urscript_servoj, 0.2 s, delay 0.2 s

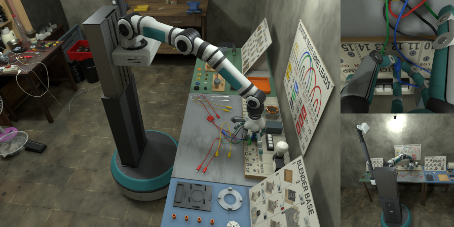R joints 25 85 39 3 52 -62, 730 -293 49, 8 1 -100, 81 58 7, 10, tips 0 -13 144, 101 -33 139, 9 10 144, -8 11 144, -100 -32 139. Torso joints 840. Base. Camera 557 -1238 1017, -19 73 -66, 98 20 -7
servoj([0.4290, 1.4911, 0.6753, 0.0578, 0.9019, -1.0879])
rq_move(238)
set_thumb([0.000, -0.013, 0.144])
set_index([0.101, -0.033, 0.139])
set_middle([0.009, 0.010, 0.144])
set_ring([-0.008, 0.011, 0.144])
set_little([-0.100, -0.032, 0.139])
set_torso([0.840])
set_base([0.000, 0.000, 0.0000])

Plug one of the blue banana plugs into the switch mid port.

servoj([0.4306, 1.4582, 0.7135, 0.0591, 0.8956, -1.0913])
rq_move(202)
set_thumb([0.000, -0.027, 0.148])
set_index([0.112, -0.037, 0.129])
set_middle([0.013, 0.019, 0.147])
set_ring([-0.013, 0.018, 0.147])
set_little([-0.111, -0.036, 0.130])
set_base([0.000, 0.000, 0.0007])
